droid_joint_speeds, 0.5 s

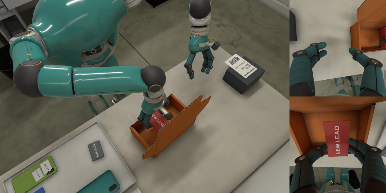R joints 148 43 -105 80 -61 77 -31, 570 -25 104, 3 0 -100, 2 -100 0, 50, tips 0 -34 145, 12 33 147, -12 33 147. L joints 148 93 -104 119 -82 58 -37, 550 220 137, 42 -26 -87, -11 -97 23, 56, tips 0 37 145, 12 -36 147, -12 -36 147. Torso joints 295. Base. Camera 814 -232 794, -42 29 -86, 64 77 -5

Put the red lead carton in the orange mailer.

[-0.01, -0.09, 0.02, -0.08, 0.01, 0.01, 0.02, 0.73, 0.000, 0.000, 0.000, 0.000, 0.000, 0.000, 0.000, 0.000, 0.000, 0.00, 0.00, 0.00, 0.00, 0.00, 0.00, 0.00, 0.55, 0.000, 0.000, 0.000, 0.000, 0.000, 0.000, 0.000, 0.000, 0.000, 0.000, 0.000, 0.000, 0.000]
